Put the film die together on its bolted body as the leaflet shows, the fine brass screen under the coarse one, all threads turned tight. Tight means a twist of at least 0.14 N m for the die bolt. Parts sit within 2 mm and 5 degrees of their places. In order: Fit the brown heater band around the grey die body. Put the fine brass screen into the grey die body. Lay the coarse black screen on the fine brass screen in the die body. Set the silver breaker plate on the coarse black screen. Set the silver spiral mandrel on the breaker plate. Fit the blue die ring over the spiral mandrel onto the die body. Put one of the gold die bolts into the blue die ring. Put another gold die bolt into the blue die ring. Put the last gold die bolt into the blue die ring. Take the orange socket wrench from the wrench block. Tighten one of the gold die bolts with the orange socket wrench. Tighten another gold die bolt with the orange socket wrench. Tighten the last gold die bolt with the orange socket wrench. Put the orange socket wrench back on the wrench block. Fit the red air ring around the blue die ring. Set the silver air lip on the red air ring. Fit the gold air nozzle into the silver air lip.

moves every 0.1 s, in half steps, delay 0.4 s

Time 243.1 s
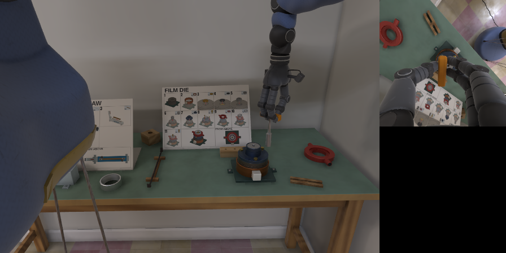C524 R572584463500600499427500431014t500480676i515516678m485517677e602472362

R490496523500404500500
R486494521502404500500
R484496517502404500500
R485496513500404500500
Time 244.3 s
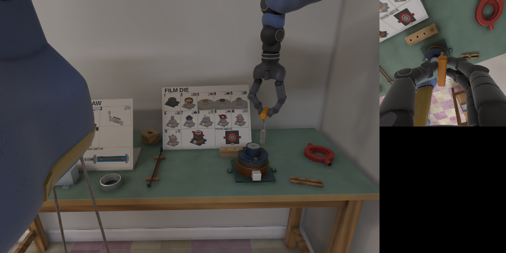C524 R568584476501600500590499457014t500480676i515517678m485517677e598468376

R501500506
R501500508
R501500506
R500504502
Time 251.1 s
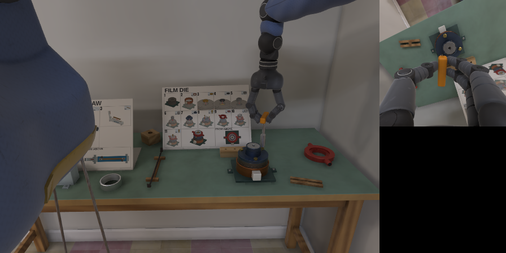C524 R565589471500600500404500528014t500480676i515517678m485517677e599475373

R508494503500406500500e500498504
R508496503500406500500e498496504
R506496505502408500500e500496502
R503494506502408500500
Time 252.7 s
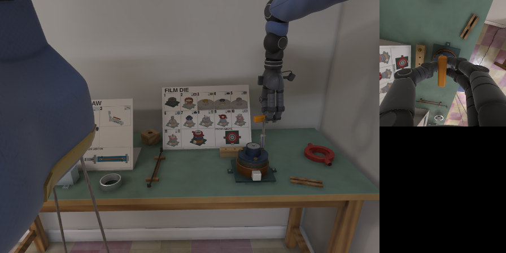C524 R570590474500600500513500401014t500480676i515517678m485517677e599472375

R496502498
hold
hold
R497494492500538500500
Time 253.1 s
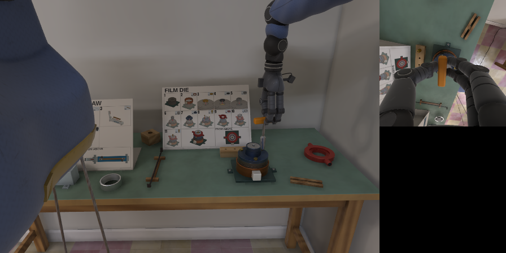C524 R570592474500600500513500401014t500481676i515517678m485517677e599473376

R495496488500578500500
R493496487500592500500
R491496489500592500500e503504494
R491496489500592500500e501502494
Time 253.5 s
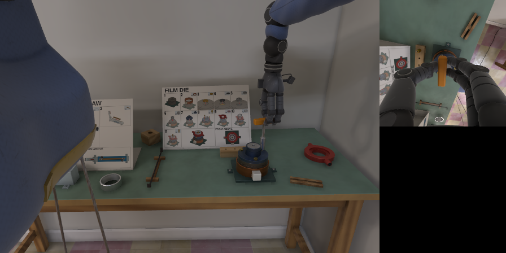C524 R570592474500600500502500400014t500480676i515517678m485517677e599473375

R489494491500594500500e502506496
R487496493500594500500e502506502
R486496495500592500500
R486496497500592500500
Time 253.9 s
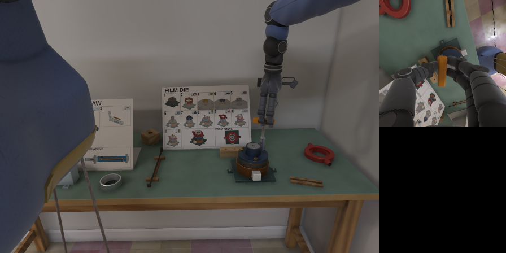C524 R569592472500600500437500422014t500480676i515517678m485517677e599475373

R486496499500592500500
R486496501500592500500
R488496503500592500500
R488496503500594500500
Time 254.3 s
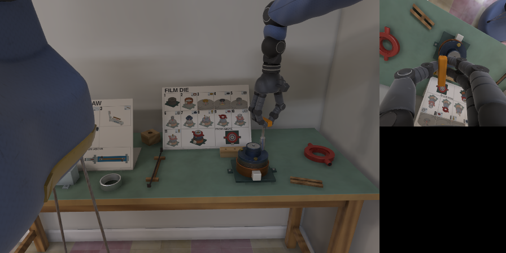C524 R567592471500600500404500474014t500481676i515517678m485517677e600475372

R490496505500594500500e497500514
R491496507500592500500e497498516
R491496509500592500500e497504514
R493496507500594498500e497510512
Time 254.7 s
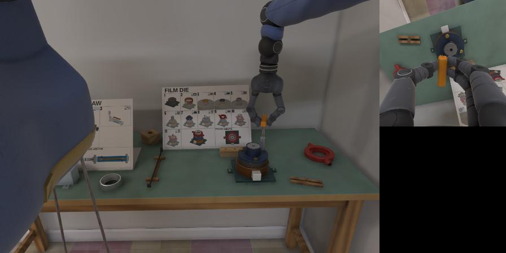C524 R565592471500600500409500542014t500481676i515517678m485517677e599478373

R495496510500596498500e497506512
R497496510500596500500e497508512
R499496510502596500500e497510510
R501496508502596498500e499508506
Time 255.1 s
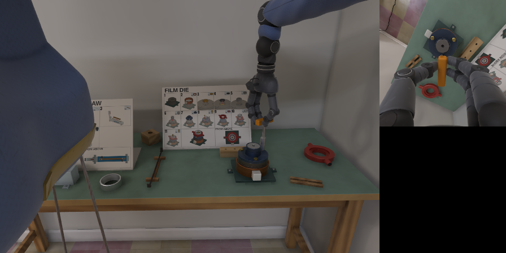C524 R563592474500600500467500594014t500480676i515517678m485517677e599478376

R505496506500596498500e497506506
R508494505500598500500
R506494505500582500500
R500490500500544498500
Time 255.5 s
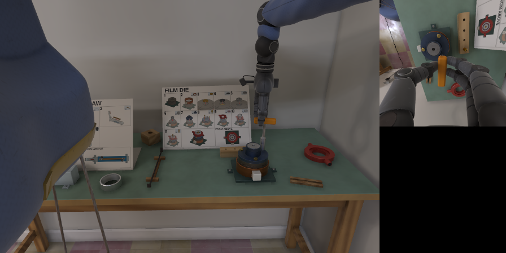C524 R564593476500600500539500592014t500481676i515517678m485517677e598479378

R498484498
R498480500
R496482498500484500500
R491490493500446500500e502494500
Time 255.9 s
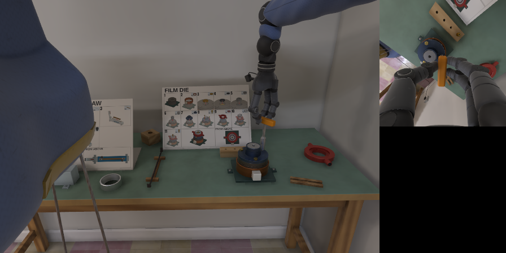C524 R565592478500600500582500557014t500480676i515517678m485517677e598481378

R489496491500416500500e500492500
R491494491500406500500e500498500
R491494489500404500500e502494498
R493500485500404500500e502496496
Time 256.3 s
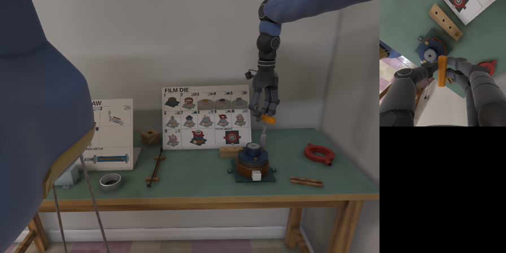C524 R565590477500600500571500571014t500481676i515517678m485517677e598479378

R495494488500404500500
R497494488498404500500
R499498486498406500500
R501496488500408502500
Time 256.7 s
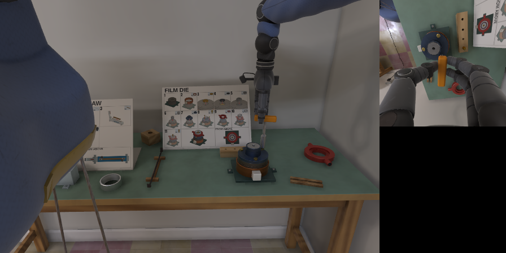C524 R563590475500600501506499600014t500481676i515517678m485517677e599478376

R503496488500408502500e503494492
R505496488500408500500e502490496
R507494493500408498500
R507494493500408500500
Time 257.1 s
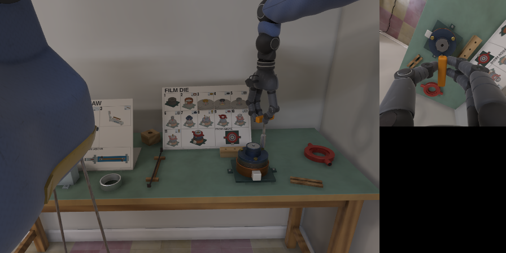C524 R564590473500600500439500579014t500481676i515517678m485517677e599477374

R506494495500408500500
R508496497500406500500
R508496499500408500500e500494502
R508496501500408500500e500490504
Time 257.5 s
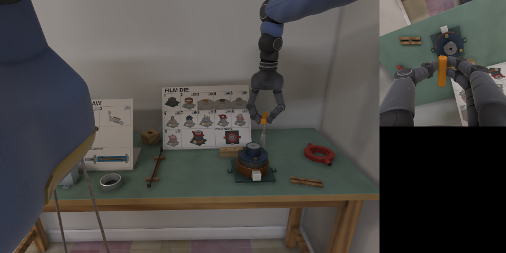C524 R566590471500600500402500520014t500481676i515517678m485517677e600476373

R508494505502408500500e502492502
R506496505502408500500
R506494505500406500500
R504496504500406500500
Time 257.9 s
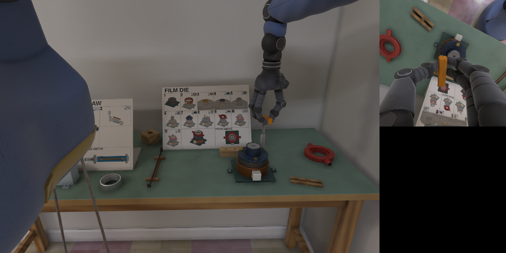C524 R568590471500600500412500452014t500481676i515517678m485517677e600474373

R501498508500408500500e497496512
R501498508500410500500e497492514
R499496506502432500500
R498496500502470500500
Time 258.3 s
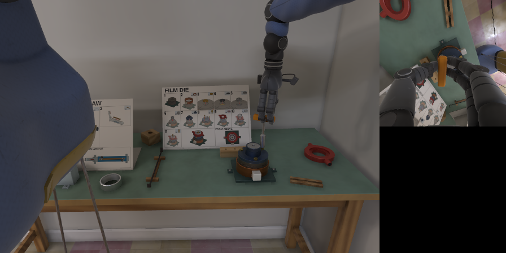C524 R570590473500600500465500406014t500481676i515517678m485517677e599474373

R496496498500494500500
hold
R496496500500500500500
R498500498
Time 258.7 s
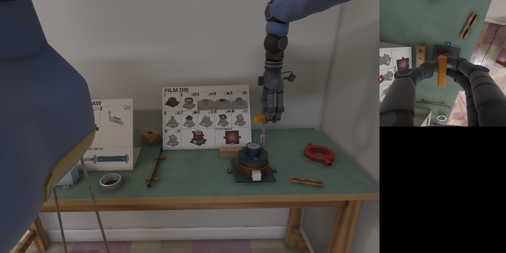C524 R570590474500600500512500401014t500481676i515517678m485517677e599473374

R498504498
R498506498
R496506498
R496504498
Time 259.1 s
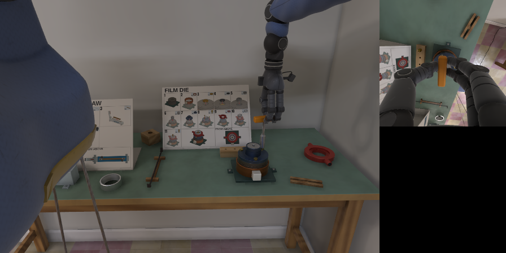C524 R570590474500600500513500401014t500481676i515517678m485517677e599473375

hold
hold
R497494492500538500500
R495494488500578500500
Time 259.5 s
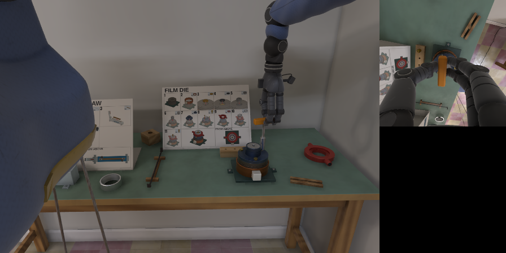C524 R570593474500600500512500401014t500481676i515517678m485517677e599474375

R493496487500592500500e503506492
R491496487500594500500e502504496
R491494489500592500500e502506496
R489496491500592500500e502508500
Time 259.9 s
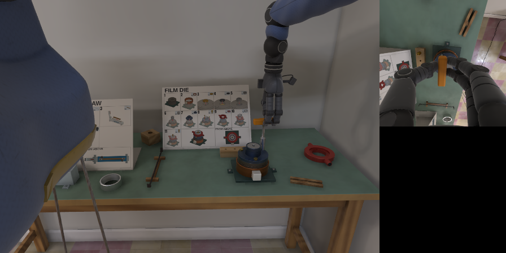C524 R570593473500600500484500401014t500481676i515517678m485517677e599475374

R487496493500592500500e502508502
R486496497500592500500e500508504
R486496499500592500500e499506506
R484496499500594500500
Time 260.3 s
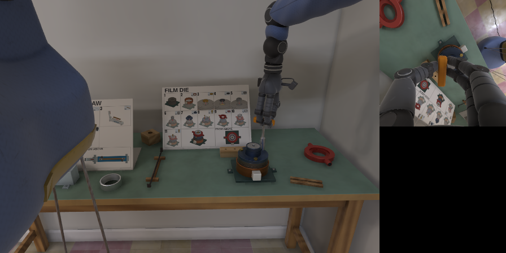C524 R569593471500600500424500435014t500481676i515517678m485517677e600475372

R486496501500592500500
R488496501500592500500
R488496505500592500500
R488496505500594500500e497506514
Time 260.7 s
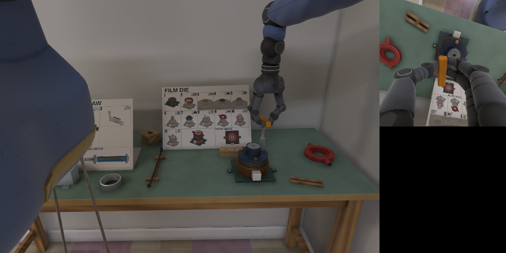C524 R566593471500600500400500500014t500481676i515517678m485517677e599476373

R491496507500594500500e497504514
R493496509500592500500e497506514
R493496509500592500500e497508512
R495496510502596498500e497508512
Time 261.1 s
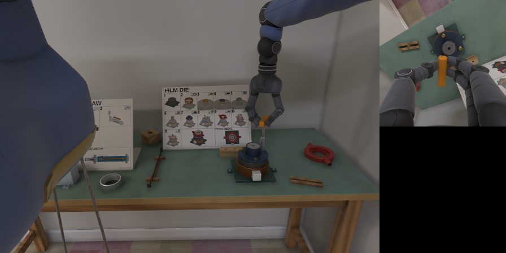C524 R564593472500600500424500565014t500481676i515517678m485517677e599478374

R497496510500596498500e497506510
R501496510500596500500e497510510
R503496508500598500500e497510508
R505496506502598498500e500504502
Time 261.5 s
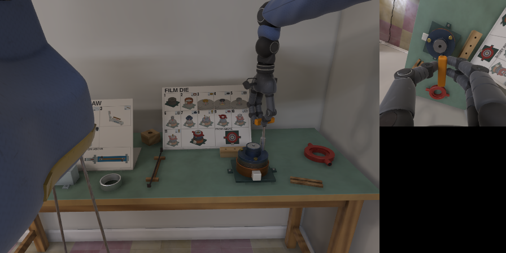C524 R563593475500600500485500599014t500481676i515517678m485517677e598479377

R506496505502596498500
R506492503500580498500
R504488502500544500500
R498484500
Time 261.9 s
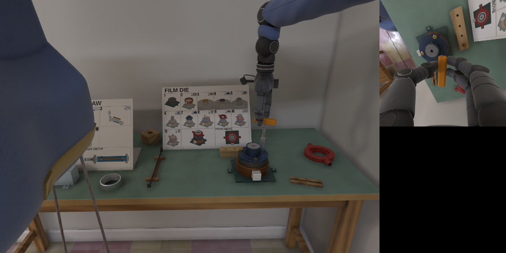C524 R564593477500600500556500583014t500481676i515517678m485517677e598480378

R496482498
R494482497500484498500
R490488495500446500500
R489494493500416500500e500492500
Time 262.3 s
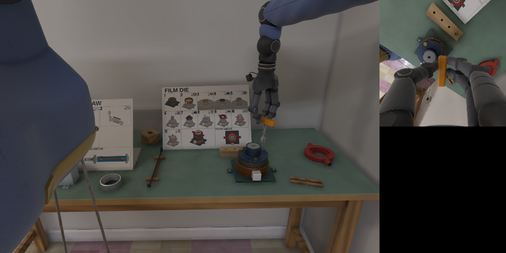C524 R566592478500600500582500557014t500481676i515517678m485517677e598481378

R491498489500406500500
R491496487500404500500
R491496485498404500500
R493494487500404500500
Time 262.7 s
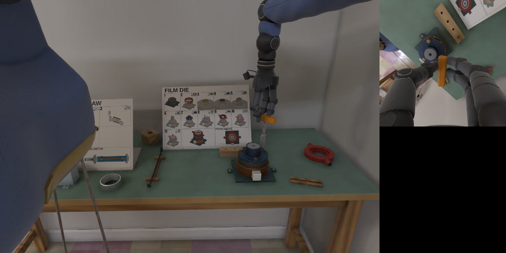C524 R564590477500600500557500582014t500481676i515517678m485517677e598479377

R497496488500404500500e502490496
R499496486500406500500
R501494488500408500500
R503494488500408500500
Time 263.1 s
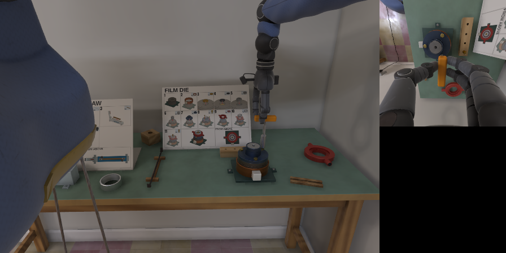C524 R563590475500600500488500599014t500481676i515517678m485517677e599479376

R505496488498406500500
R507496491500406500500e502494496
R507496493500408500500e501492494
R509496493500408500500e501496492
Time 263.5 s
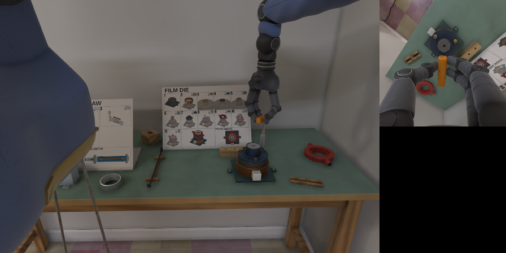C524 R564590472500600500426500567014t500481676i515517678m485517677e599477374

R508496495500408500500e501498494
R508496499500408500500e500500500
R508496501500408500500e500496502
R508496503500406500500e498496504
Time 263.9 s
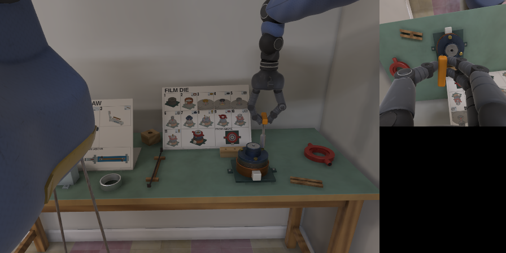C524 R566590471500600500401500512014t500481676i515517678m485517677e600476373

R508494505502406500500e502496502
R505496506502408500500e500498504
R505496506500408500500
R503496506500408500500
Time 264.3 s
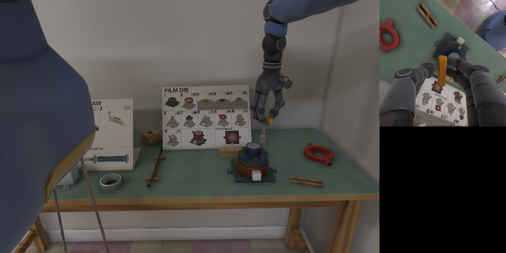C524 R569590471500600500422500437014t500481676i515517678m485517677e600475372

R501498508500408500500e497494512
R499498506500432500500
R498494502502468500500
R496496498
